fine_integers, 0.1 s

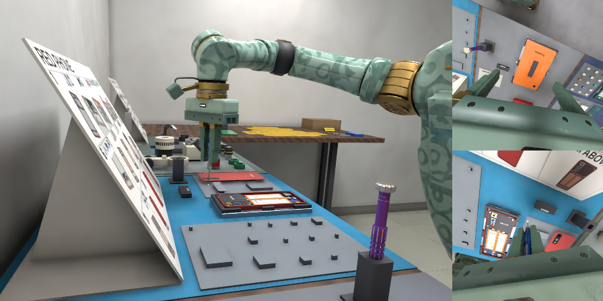R 569 -345 90, 0 0 -100, 43 -90 0, 13. L 535 224 234, 0 0 -100, 0 100 0, 110. Base. Camera 807 268 221, -40 -90 -18, -91 40 5
56878,-34484,8953,30610,6881,-51,1330,53523,22420,23406,14,-31396,-4,11000,0,0,0

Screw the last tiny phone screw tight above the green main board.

55955,-33629,8985,28506,13244,-143,0,53516,22433,23404,14,-31406,-2,11000,-3,-1,-1
